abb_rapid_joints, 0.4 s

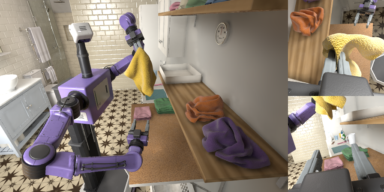R joints 81 79 77 109 36 -79 -96, 425 -182 1154, -3 98 20, 100 3 0, 60. L joints 116 28 130 98 55 129 130, 392 32 1470, 45 -46 -77, -89 -19 -41, 8. Torso joints 838. Base. Camera 573 -786 1647, -18 86 -47, 98 19 -3
T_ROB_R: MoveAbsJ [80.6,79.3,77.1,109.3,35.8,-78.9,-95.9], vmax, fine, tool0;
T_ROB_R: g_MoveTo 60.0;
T_ROB_L: MoveAbsJ [116.1,27.8,130.5,97.9,55.0,128.6,129.6], vmax, fine, tool0;
T_ROB_L: g_MoveTo 7.7;
Set_torso [838.0];
Set_base [0.0,0.0,0.0];

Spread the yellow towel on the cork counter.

T_ROB_R: MoveAbsJ [80.0,77.7,77.6,120.5,40.4,-64.9,-109.2], vmax, fine, tool0;
T_ROB_L: MoveAbsJ [116.1,27.8,130.5,97.8,55.0,128.6,129.6], vmax, fine, tool0;
T_ROB_L: g_MoveTo 5.2;
Set_base [0.1,0.0,0.0];
